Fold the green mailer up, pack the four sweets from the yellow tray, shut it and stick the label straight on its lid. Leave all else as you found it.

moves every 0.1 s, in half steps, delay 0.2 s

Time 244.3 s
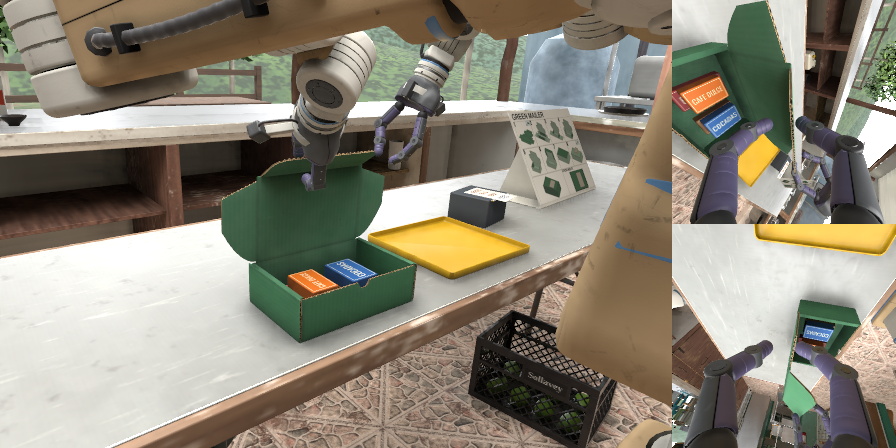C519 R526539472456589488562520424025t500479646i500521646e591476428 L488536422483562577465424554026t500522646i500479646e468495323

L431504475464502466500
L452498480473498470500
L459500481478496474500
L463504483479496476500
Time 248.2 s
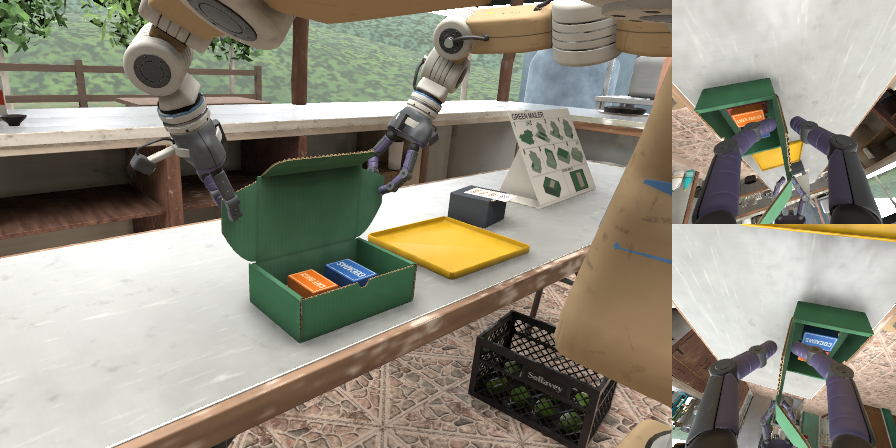C519 R523552466455588490561523424014t500485646i500515646e589483427 L462552419521588542441477577014t500514646i500484646e486483344

Rt500504500i500495500 Lt500495500i500504500
Rt500504500i500495500 Lt500495500i500504500
Rt500504500i500495500 Lt500496500i500504500
Rt500504500i500499500 Lt500500499i500505500
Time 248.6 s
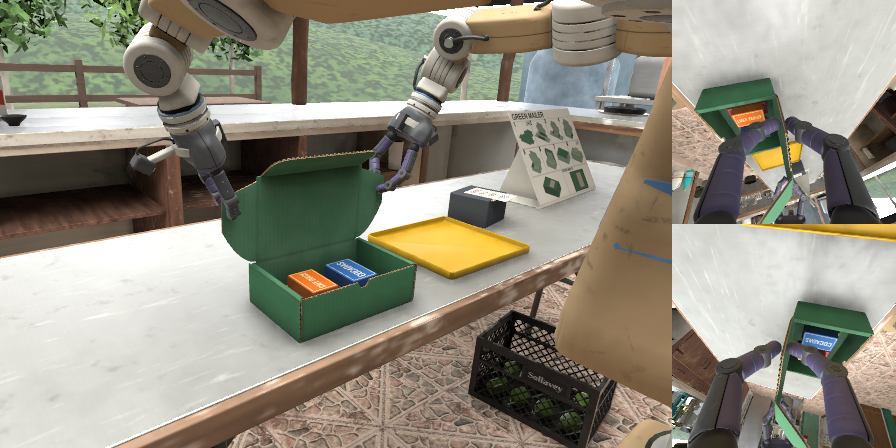C519 R523552466455588490561523424004t500490646i500510647e589483427 L462552419521588542441477577003t500508646i500489646e486483344

Rt500501500i500497499 Lt500497498i500505498
Rt500504498i500491496 Lt500492496i500511495
Rt500508495i500484492 Lt500488494i500514492
Rt500510495i500483492 Lt500489495
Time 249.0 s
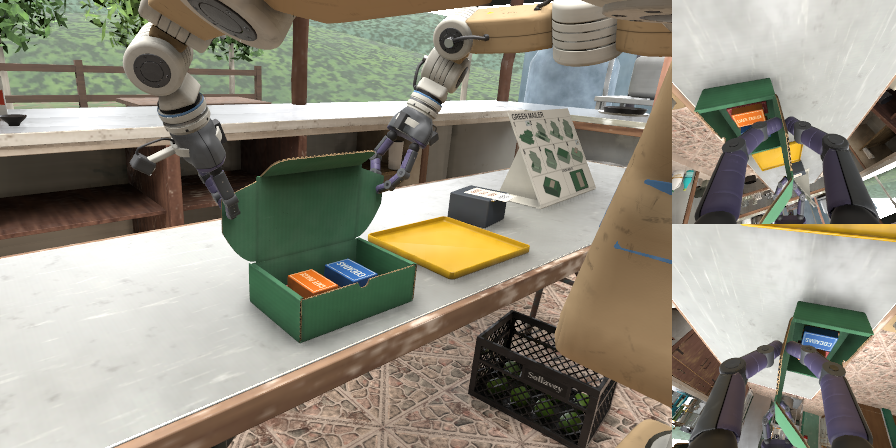C519 R523552466455588490561523424000t500492646i500509647e589483427 L462552419521588542441477577000t500507646i500491646e486483344

Lt500489495i500514493
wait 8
Le492498494
Le485492487
Le480488483
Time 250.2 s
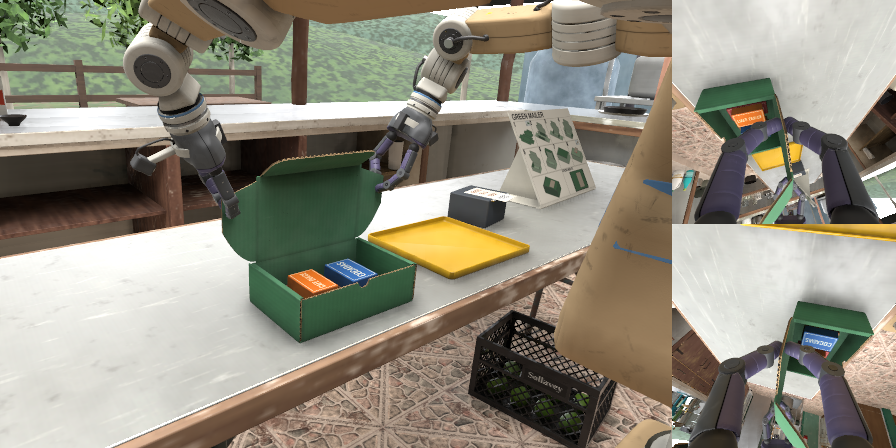C519 R523552466455589490561522424000t500492645i500507646e589483427 L462552419521588542441477577000t500506645i500492646e486483344

Le485490487
Re514496511
Re528488526 L504496493
Re531486526
